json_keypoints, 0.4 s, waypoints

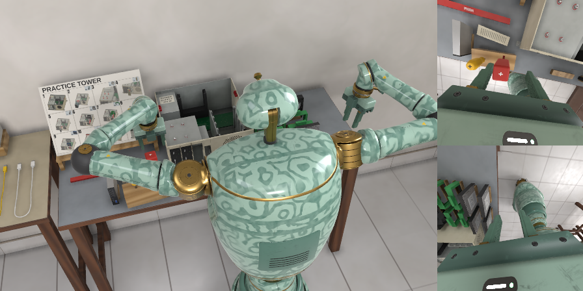R 322 -388 1081, -6 20 -98, -94 -33 -1, 38. L 436 341 1041, 18 0 -98, 4 -100 0, 68. Base. Camera -829 279 2238, 70 -10 -70, -20 -98 -6
{"right": {"points": [329.4, -411.9, 1198.5, 349.6, -378.5, 1081.5, 295.2, -397.7, 1080.8]}, "left": {"points": [413.9, 340.4, 1159.4, 437.4, 296.6, 1041.6, 433.9, 384.9, 1041.2]}, "base": [0.0, 0.0, 0.000]}

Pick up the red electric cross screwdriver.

{"right": {"points": [329.0, -411.9, 1198.7, 349.3, -378.6, 1081.6, 294.9, -397.8, 1081.0]}, "left": {"points": [388.2, 355.3, 1158.9, 417.1, 313.8, 1041.4, 408.1, 401.7, 1041.4]}, "base": [-0.1, -0.4, 0.000]}
